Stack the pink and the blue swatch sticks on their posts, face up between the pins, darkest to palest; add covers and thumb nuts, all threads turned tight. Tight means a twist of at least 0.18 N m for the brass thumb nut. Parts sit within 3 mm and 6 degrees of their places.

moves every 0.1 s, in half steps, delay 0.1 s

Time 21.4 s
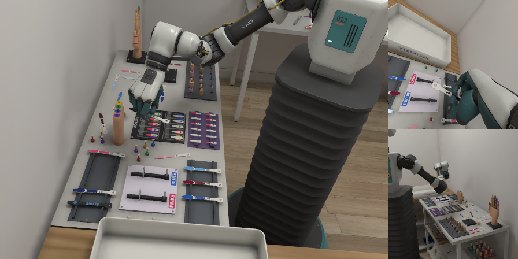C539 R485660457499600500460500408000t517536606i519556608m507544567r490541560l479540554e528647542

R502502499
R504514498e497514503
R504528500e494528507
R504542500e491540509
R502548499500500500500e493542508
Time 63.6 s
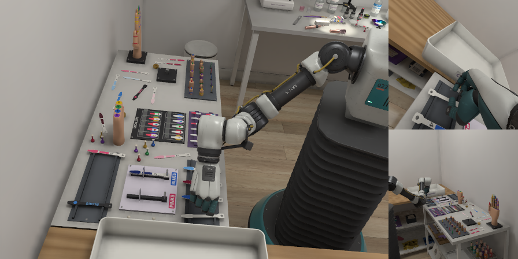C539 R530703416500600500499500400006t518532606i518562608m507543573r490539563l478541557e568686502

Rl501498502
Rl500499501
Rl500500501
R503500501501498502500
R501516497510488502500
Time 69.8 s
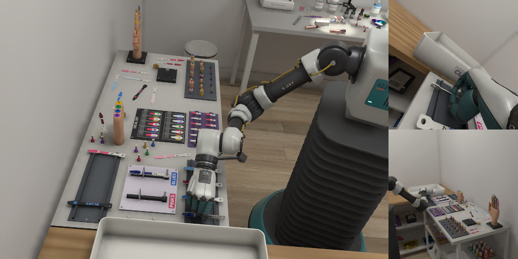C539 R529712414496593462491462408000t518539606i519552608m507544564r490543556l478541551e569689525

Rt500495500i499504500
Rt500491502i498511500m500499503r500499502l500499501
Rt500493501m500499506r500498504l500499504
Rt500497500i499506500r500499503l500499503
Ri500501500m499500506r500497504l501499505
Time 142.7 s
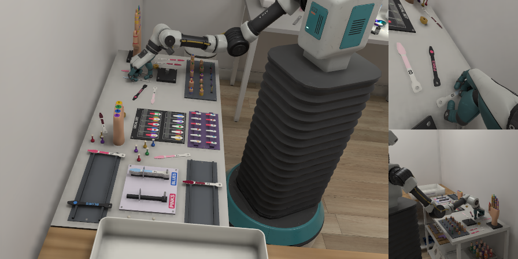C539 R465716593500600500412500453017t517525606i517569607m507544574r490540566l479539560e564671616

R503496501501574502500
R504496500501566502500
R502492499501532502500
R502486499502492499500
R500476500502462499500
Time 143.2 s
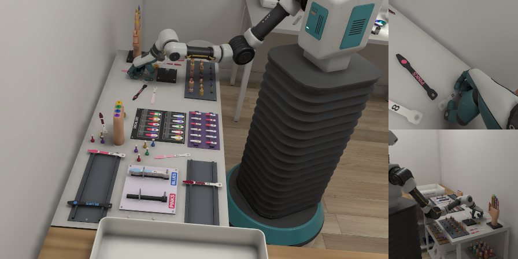C539 R465716593500600499400500504017t517525606i517569607m507544574r490540566l479539560e568675607

R502470499500454500500
R502476499500466500500
R502488499500486500500
hold
hold
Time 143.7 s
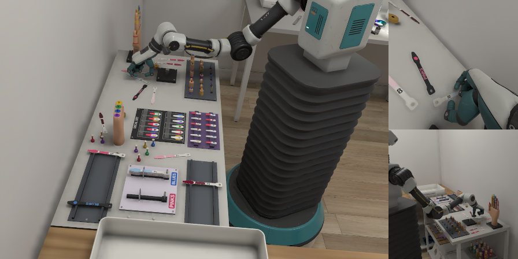C539 R465712593500600500403500477017t517525606i517569607m507544574r490540566l479539560e566673613

hold
R502482499500496500500t500505500i500495500
R502466499500490500500
R502456499500474500500i501495500
R501456502500456500500i501495500
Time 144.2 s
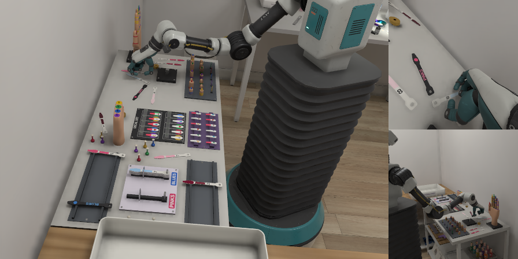C539 R465709593500600500403500475012t517528606i517566608m507544574r490540566l479539560e566673613

R492464506500444500500
R486476508500438500500t500502500
R487498506498440501500t500503500
R493516503498446501500t500499500i500499500
R498526501500462500500t500501499i500497499m500500498r500500499l500500498
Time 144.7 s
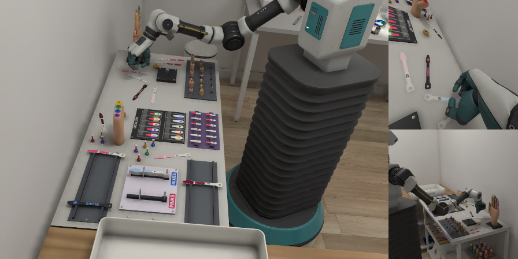C539 R462703595500600500425500434006t517531606i518561608m507544574r490540566l479539560e557665620

R502524499500476500500t500499500i500499500m499500500r500500501l500501500
R505512498500488500500t500503499i500498499m500500499r500500499l500500499
Rt500502501i499502501m500500501r500500501l500500501
Rt500501501
hold
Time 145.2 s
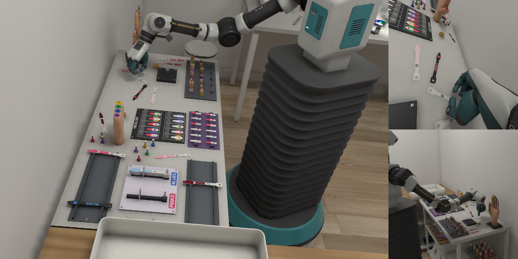C539 R462708595500600500440500420004t517533606i518560608m507544574r490540566l479539559e554662619

hold
R505512496501486502500
R506528495501474502500
R506534495500478500500
R505528498
R504520498
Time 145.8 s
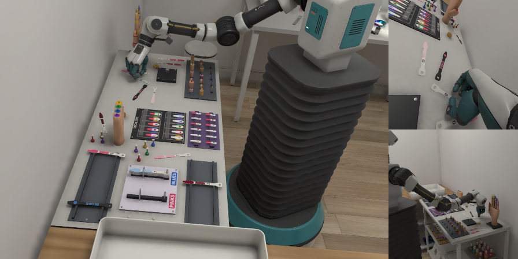C539 R462712594500600500449500414004t517533607i518561608m506544574r490540566l479539560e551660617

R504510498
R502502499
hold
hold
Rt500505500i500495501
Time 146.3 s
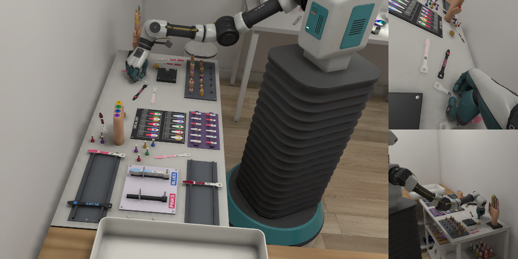C539 R462716594500600500451500413004t517533607i518561607m506544574r490540566l479539560e551659616

hold
hold
Ri500495500
Rt500498499i500498499r500500499
Rt501500498i501498498m500500497r500500497l500500498
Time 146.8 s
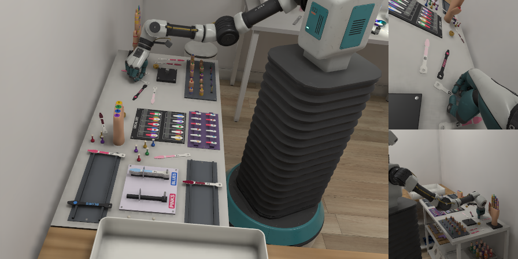C539 R462716594500600500451500413000t517536607i518556608m507544574r490540566l479539560e551659616

Rt501502498i501497499l501500497
Ri500498500m500500497r500500497
Rt500503499m500500497r500500497l501501498
Rm500500497l500501498
Rm500500497r500501498
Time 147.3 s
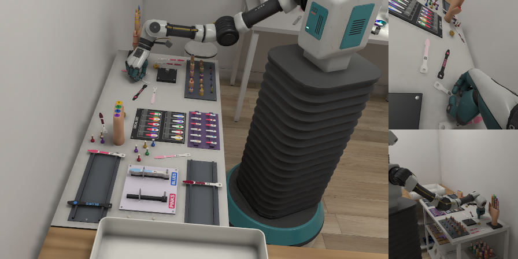C539 R462716594500600500451500413000t518535606i519555607m507544570r490540562l479540556e551659616

Rl500500499
R504490500
R504470500
R510444489
R524422470500498500500
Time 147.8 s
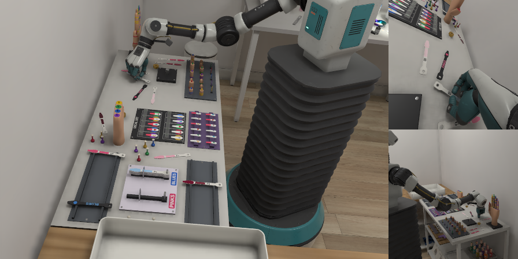C539 R462714594500600500451500413000t517536606i519556608m507544567r490541560l479540555e551660617

R542428443500496500500
R558448419500494500500
R569474405500494500500
R573486399500492500500
R569492405
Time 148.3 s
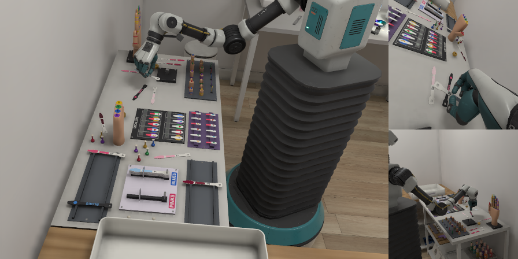C539 R475700576499600500454500411000t517536606i519556608m507544567r490541560l479540555e559667615

R562494415499496498500
R544494438
R522496470
hold
Ri500497499r499500499l500500499
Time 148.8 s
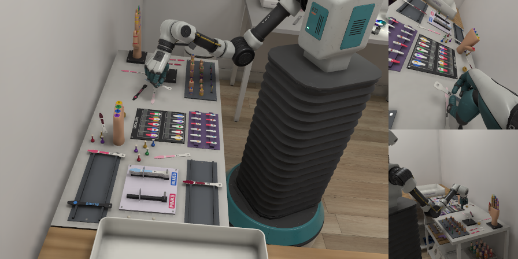C539 R486700561500600500456500410000t517536606i519556608m507544567r490541560l479540555e567674602

hold
B501501501
B504506508
B511517521
B520529537
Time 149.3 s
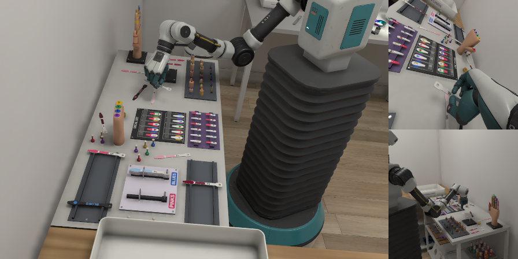C539 R485700558500600499458499409000t517536606i519555609m507544567r490541560l478540554e567674601

B527540551
B531548560
B533553565
B533553566
B531549563
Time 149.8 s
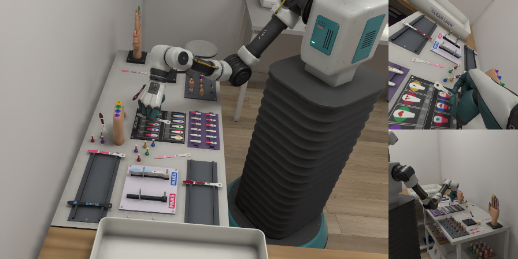C539 R487700499500600500476500403000t517536606i519555609m507544567r490541560l478540554e559674562

Ri501497498 B527543556
B522534544
B515522529
B507510513
hold
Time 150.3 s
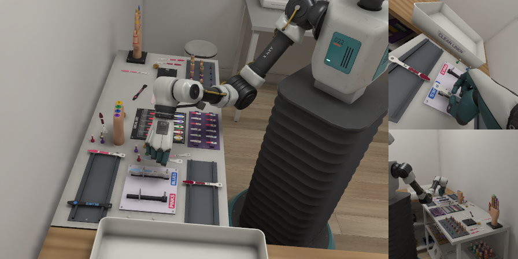C539 R498700454500600500493500400000t517535606i519555608m507544567r490541560l478540554e558674525

hold
hold
hold
hold
hold
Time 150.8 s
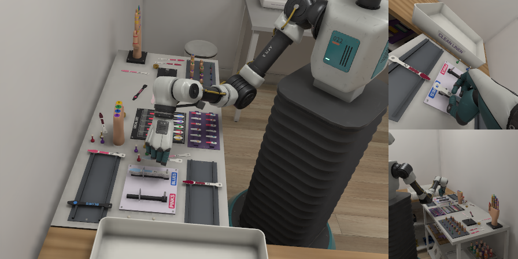C539 R498700455500600500492500400000t517535606i519555608m507544567r490541560l478540554e558674524

hold
hold
hold
hold
R479500488500494500500
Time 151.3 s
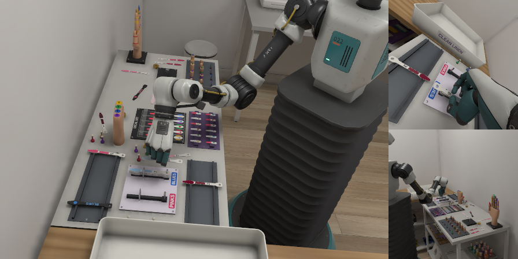C539 R498700455500600500492500400000t517535606i519555608m507544567r490541560l478540554e558674524

R457504478500488500500
R453510478500488500500
R469514485501492502500
R488508492501496502500
R499500498
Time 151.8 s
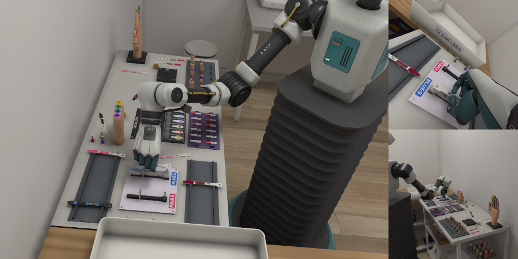C539 R490703451501600500500500400000t517535606i519555608m507544567r490541560l478540554e552668518

hold
hold
hold
R502504499500506500500
R502510499498510501500
R502510499498508501500
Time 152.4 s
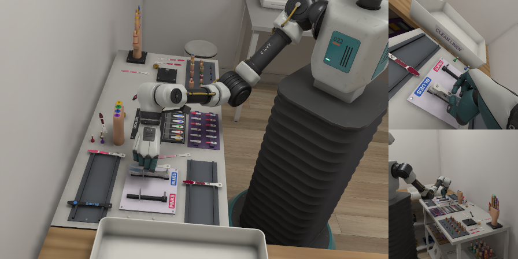C539 R489703451500600500499500400000t517535606i519555608m507544567r490541560l478540554e552668518

R502506499
R503506501500502500500
R503508501
hold
hold
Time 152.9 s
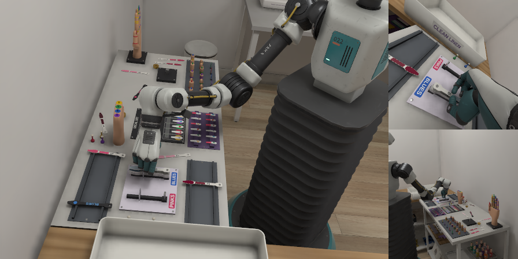C539 R489707451500600500495500400000t517535606i519555608m507544567r490541560l478540554e553669518

hold
R504500500
R504504500t501502499
R503504501t500501500i500499500
R502502499t500499500i500501500
Rt500497500i500504500
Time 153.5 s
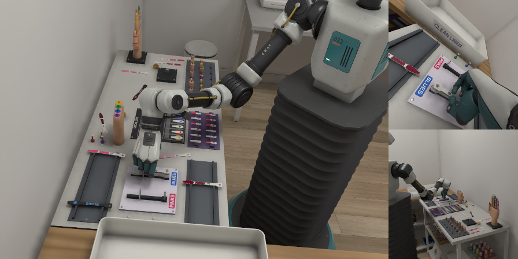C539 R489708451500600500495500400000t518535606i519555608m507544567r490541560l478540554e553669519

Rt500496500
Rt500499500i499505500m500500503r500500502l500500502
Ri499503500m500500505r500499504l500500503
Rt500501500m500500505r500499505
R503484501m500500504r500500504
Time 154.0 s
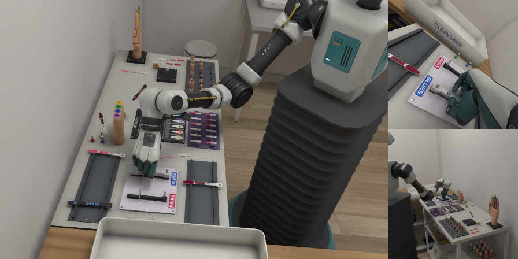C539 R489708451500600500495500400004t517533606i518561608m507544570r490541561l478540556e554669518

R503464501503502501500r500500502l500500502
R500436504503508501500r500500501
R495410509500514500500r500500501
R487394524500520500500l501500501
R476392539500526500500
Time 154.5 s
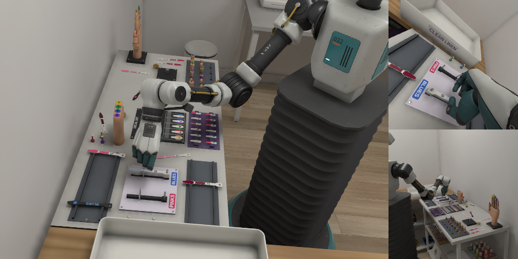C539 R488697452500600500490500401004t518533606i518561608m507544574r490540565l478540558e552668519

R465400558502530499500l501499501
R454416573502532499500
R447436586502532499500
R441456593500534500500
R437470599500536500500
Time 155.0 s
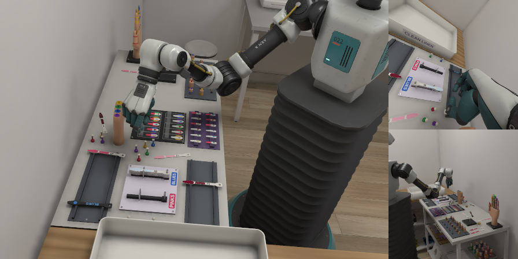C539 R478675467500600501464501407004t518533606i518561608m507544574r490540566l479539560e543663529

R436482601500538500500
R436490601502538499500
R436496601502538499500
R436500601502538499500
R434508602500538500500
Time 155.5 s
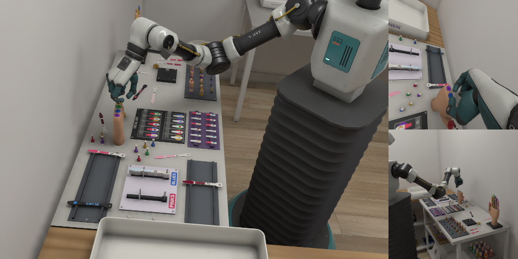C539 R461671493501600501436502423004t518533606i518561608m507544574r490540566l479539560e535656551

R438522596501536502500
R439538594501534502500
R448558583500532500500
R456578573502532499500
R470594551502528499500
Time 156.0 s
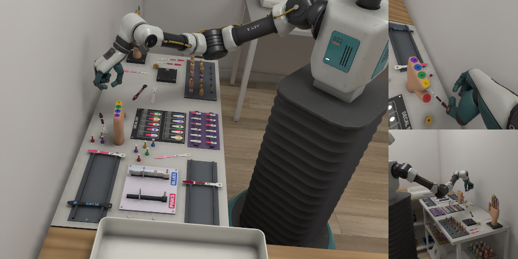C539 R445679518502600501415502447004t518533606i518561608m507544574r490540566l479539560e534651564

R483600530501524502500
R492592517501520502500
R500570504503514501500
R504542498
R504516498
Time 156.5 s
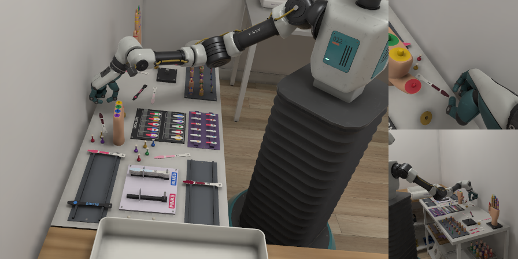C539 R440703526503600501406503465004t518533606i518561608m507544574r490540566l479539560e537657559

hold
hold
R504496498
R504500498
R504516498
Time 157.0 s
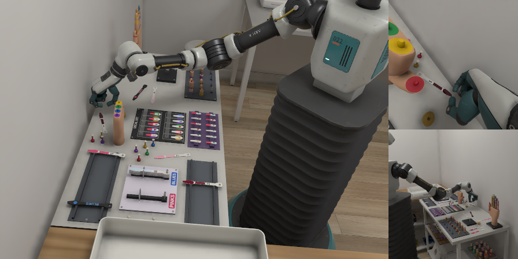C539 R440705526503600502406503466004t518533606i518561608m507544574r490540566l479539560e538658558

R504532500
R504540500497500499500
R503538501
R502526499
R502514499501500502500
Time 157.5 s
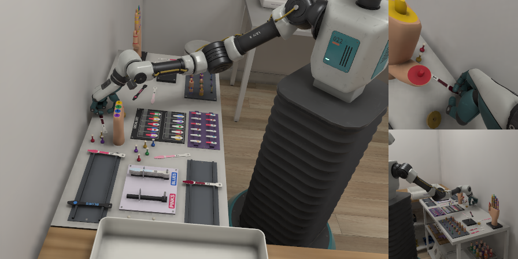C539 R440714526504600501406504466004t518533606i518561608m507544574r490540566l479539560e538659555

R504502505
R506498513
R508498523
R508498532
R510498542
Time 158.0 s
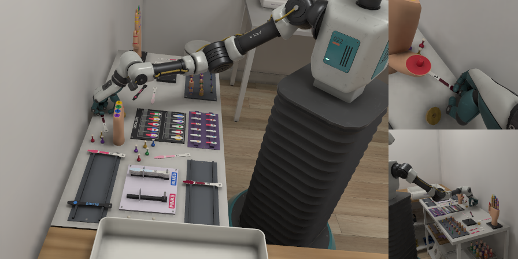C539 R440715528503600501406503466004t518533606i518561607m507544574r490540566l479539560e539660556

R513498547
R512498551
R513498553i499500501
R513498553
R512498551
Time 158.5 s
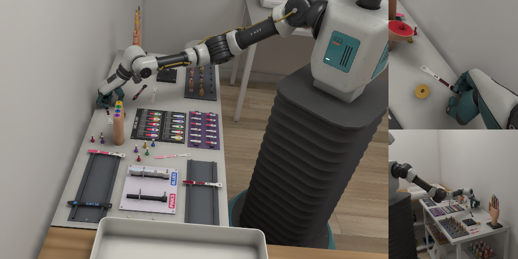C539 R442715541503600501406503466004t518533606i518561608m507544574r490540566l479539560e541658568

R512498545
R510498537
R507498525i499501501
R506498517
hold
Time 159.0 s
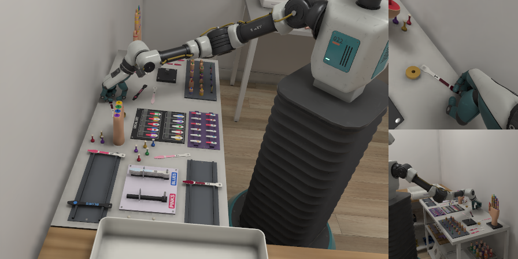C539 R444715550503600501406503466004t518533606i518561608m507544574r490540566l479539560e543654578

hold
R504500500
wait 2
R504478500
R508454499500502500500
R521428484499500503500i500500499
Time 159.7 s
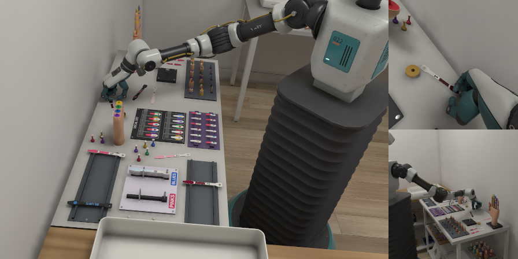C539 R444713551503600501406503466004t518533606i518561609m507544574r490540566l479539560e543653579

R535424466499500503500
R515448447499500503500
R483486438
R473520446498500501500
R484534470
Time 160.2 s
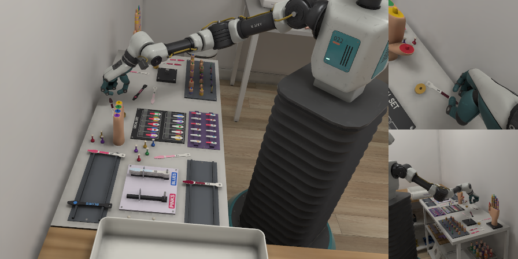C539 R445703540501600500406501466004t518533606i518561608m507544574r490540566l479539560e543650583

R498528495501500502500
R503510501
hold
hold
hold
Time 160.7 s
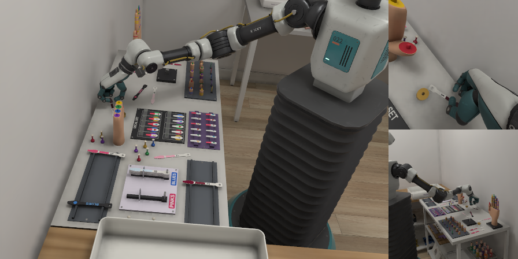C539 R444708538500600500406500466004t518533606i518561608m507544574r490540566l479539560e542655575

R501512502500502500500
R501528502501506502500
R501534502
R502528499
R502520499
